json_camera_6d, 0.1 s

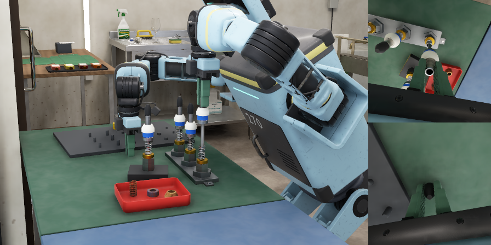R -172 93 1679, 0 97 26, 34 24 -91, 16. L 51 -57 1430, -1 97 25, 34 23 -91, 15. Base. Camera 531, 1 -97 -25
{"right": {"position": [-0.172, 0.093, 1.679], "rotation": [0.942, -0.082, 0.326, 0.337, 0.242, -0.910], "gripper": 0.016}, "left": {"position": [0.051, -0.057, 1.430], "rotation": [0.942, -0.075, 0.328, 0.337, 0.235, -0.912], "gripper": 0.015}, "base": [0.000, 0.000, 0.000]}

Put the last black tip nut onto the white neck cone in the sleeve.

{"right": {"position": [-0.172, 0.093, 1.679], "rotation": [0.942, -0.081, 0.327, 0.337, 0.241, -0.910], "gripper": 0.000}, "left": {"position": [0.051, -0.052, 1.431], "rotation": [0.942, -0.075, 0.329, 0.337, 0.235, -0.912], "gripper": 0.000}, "base": [0.000, 0.000, 0.000]}
